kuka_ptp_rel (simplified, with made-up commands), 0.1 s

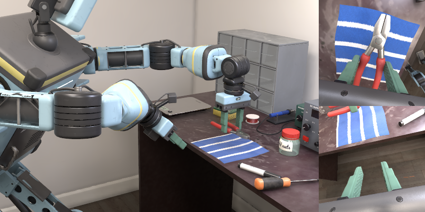R joints 131 16 -103 110 -129 52 -114, 525 89 825, 48 50 -72, 72 -70 0, 38. L joints 127 31 -91 61 92 -91 -14, 665 266 823, -1 0 -100, -70 -71 0, 49. Torso joints 278. Camera 799 -1034 1327, -27 91 -32, 96 28 0

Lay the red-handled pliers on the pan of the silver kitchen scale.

L: PTP_REL {A1 -0.03, A2 1.56, A3 0.10, A4 2.26, A5 -0.06, A6 -0.01, A7 1.19}
L: GRIP(35.3)
